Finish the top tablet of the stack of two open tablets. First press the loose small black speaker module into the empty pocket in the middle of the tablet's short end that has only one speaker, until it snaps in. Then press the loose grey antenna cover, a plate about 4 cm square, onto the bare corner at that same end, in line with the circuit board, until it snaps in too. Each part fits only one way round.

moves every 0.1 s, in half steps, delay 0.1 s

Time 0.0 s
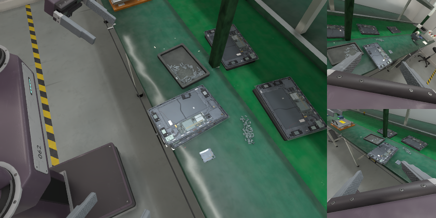C561 R472607261533555577594481472110e432513230 L450600378579549462468479407110e384509380

hold
R500502500 L500502500
R500512500e500512500 L500512500e500512500
R499524502e499524502 L500524500e500526500
R499534502e499536502 L499536502e498538499
R499544502e501544498 L499544502e501544503
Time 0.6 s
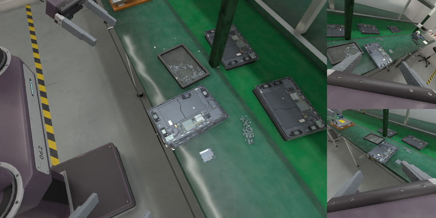C561 R472610261533555577594481472110e432515230 L450603378579549462468479407110e384512380

R500554500e506550492 L499554502e505550509
R500550500e504548495 L500550500e504548506
R500546500e501546498 L500546500e501546503
R497544501e500544500 L498544499e500544500
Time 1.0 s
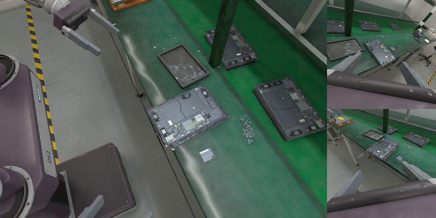C561 R472620261533555577594481472110e433525229 L450613378579549462468479407110e385521381

R497540501e499542502 L497542501e499542497
R500540500e499542502 L499540502e499542497
R500542500e499542502 L499542502e500542500
R500544500e500544500 L500544500e500544500
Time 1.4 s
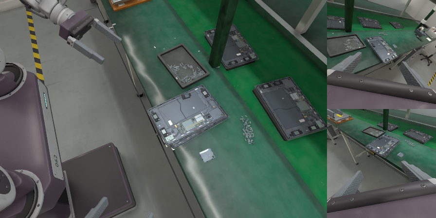C561 R472629261533555577594481472110e433534229 L450622378579549462468479407110e385531381

R500542500e500544500 L500544500e500544500
R500540500e499542502 L500542500e499542497
R499542502e500542500 L500542500e500542500
R497540501e499542502 L500540500e499542497
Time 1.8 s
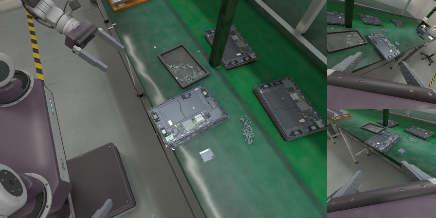C561 R472638261533555577594481472110e433543229 L450631378579549462468479407110e385540381

R498540499e499542502 L499540502e499542497
R500542500e499542502 L497542501e498542499
R500540500e499542502 L498540499e499542497
R499532502e495538506 L500532500e495538491
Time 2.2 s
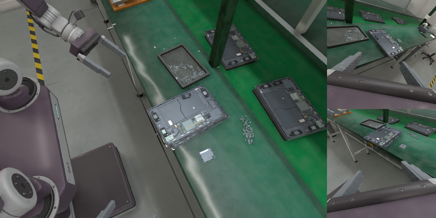C561 R472647261533555577594481472110e433552229 L450640378579549462468479407110e385549381

R500520500e494526508 L500520500e496526489
hold
R500502500 L500502500
hold
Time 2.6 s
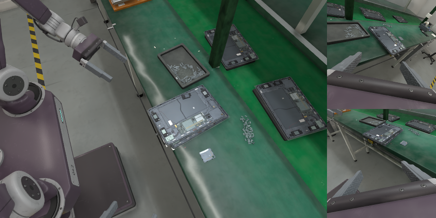C561 R472652261533555577594481472110e432558231 L450645378579549462469479407110e384554379

hold
hold
L515500501500510500500
L538498501503520499500
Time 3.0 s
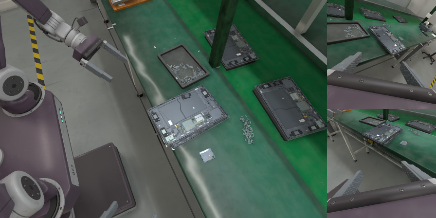C561 R472652261533555577594481472110e432558230 L450645378579549462468479407110e384554380

L560496500504528500500
L574496499504534500500
L581496498507536499500
L586498498509536500500
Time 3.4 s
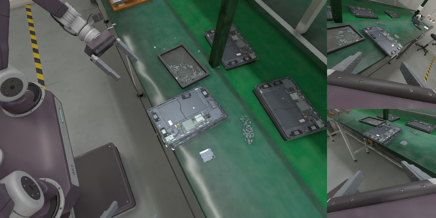C561 R472652261533555577594481472110e432558230 L461644378570550449451481415110e392558383

L589500497513534502500
L589502495515530501500
L588502492515526501500
L587504491517524502500
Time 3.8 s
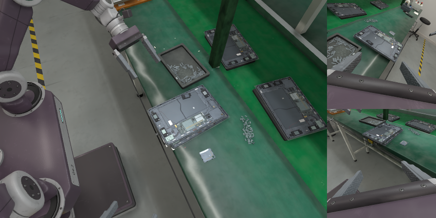C561 R472652261533555577594481472110e432558230 L479645377554556437431487428110e406567385

R497500501 L586510489518520500500
L584514488519518498500
L579520483519514498500
L572526480517512497500
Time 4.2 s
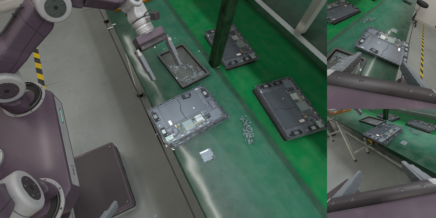C561 R472652261533555577594481472110e432558230 L497647375543564437420493440110e419579384

L553528477511510496500
L534526481506506496500
L516514490
L504504497
